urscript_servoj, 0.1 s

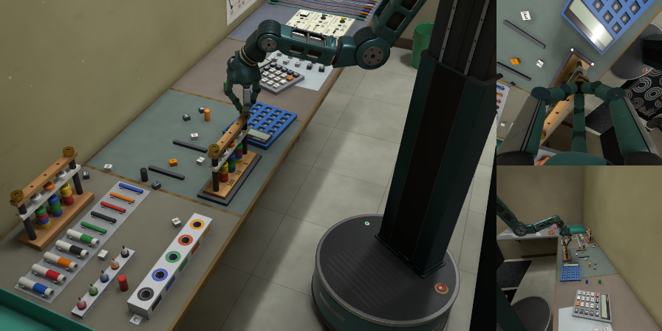R joints 34 18 86 -13 -67 -159, 456 -279 190, 0 0 -100, -60 80 0, 9, tips 0 -13 152, 11 6 152, -11 7 153. Torso joints 829. Base. Camera 1135 788 1008, -42 -65 -63, -84 54 0
servoj([0.5875, 0.3170, 1.5038, -0.2344, -1.1659, -2.7802])
rq_move(239)
set_thumb([0.000, -0.013, 0.152])
set_index([0.011, 0.006, 0.152])
set_middle([-0.011, 0.007, 0.153])
set_torso([0.829])
set_base([0.000, 0.000, 0.0000])

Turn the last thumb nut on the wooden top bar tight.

servoj([0.5463, 0.3529, 1.4247, -0.4313, -1.2407, -2.4441])
rq_move(238)
set_index([0.011, 0.007, 0.152])
set_middle([-0.011, 0.006, 0.152])
